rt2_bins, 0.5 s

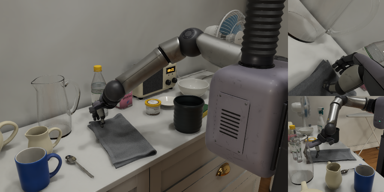R 622 24 28, 14 -2 -99, 98 -14 14, 39, tips 13 14 105, 18 65 106, 3 64 105, -10 65 102. Camera -201 529 516, 69 -62 -38, -67 -74 0

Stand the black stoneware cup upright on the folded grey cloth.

0 122 125 149 128 127 128 135 128 128 128 128 128 128 128 128 128 128 128 128
